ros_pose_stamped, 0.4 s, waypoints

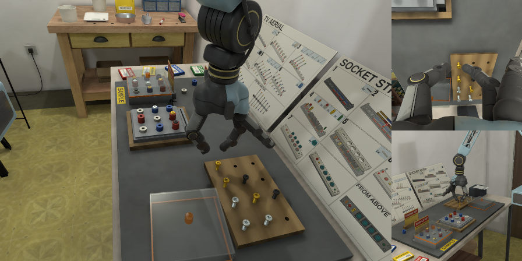R 588 188 99, 4 1 -100, 100 2 4, 24, tips 0 -25 176, 30 119 162, 0 22 178, -30 125 157. Camera 434 -233 483, 19 77 -61, 98 -18 7
pose: {position: {x: 0.5878, y: 0.1879, z: 0.0991}, orientation: {x: 0.700, y: 0.714, z: 0.016, w: 0.012}}
gripper: {position: 0.0240}
thumb: {thumb_x: 0.0000, thumb_y: -0.0248, thumb_z: 0.1760}
index: {index_x: 0.0303, index_y: 0.1192, index_z: 0.1618}
middle: {middle_x: 0.0000, middle_y: 0.0225, middle_z: 0.1782}
ring: {ring_x: -0.0303, ring_y: 0.1246, ring_z: 0.1570}

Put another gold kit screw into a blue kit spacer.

pose: {position: {x: 0.5970, y: 0.1710, z: 0.0904}, orientation: {x: 0.709, y: 0.704, z: 0.018, w: 0.017}}
gripper: {position: 0.0236}
thumb: {thumb_x: 0.0000, thumb_y: -0.0251, thumb_z: 0.1759}
index: {index_x: 0.0303, index_y: 0.1212, index_z: 0.1596}
middle: {middle_x: 0.0000, middle_y: 0.0222, middle_z: 0.1782}
ring: {ring_x: -0.0303, ring_y: 0.1252, ring_z: 0.1566}
